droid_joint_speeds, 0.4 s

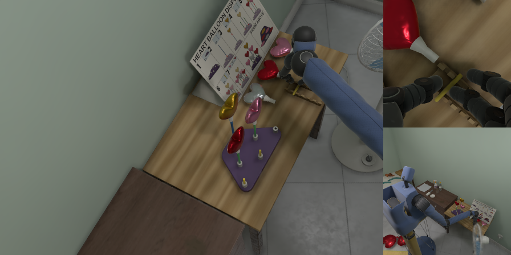R joints 23 12 19 72 39 -96 79, 776 -606 54, 4 1 -100, -77 -64 -4, 22, tips 0 -18 177, 15 38 178, -15 15 178. Torso joints 923. Base. Camera 434 237 1526, 35 -29 -89, -83 -54 -16

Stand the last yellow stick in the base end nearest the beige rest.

[-0.01, -0.06, 0.06, -0.06, 0.00, 0.12, -0.02, 0.85, 0.000, 0.000, 0.000, 0.000, 0.000, 0.000, 0.000, 0.000, 0.000, 0.000, 0.000, 0.000, 0.002]
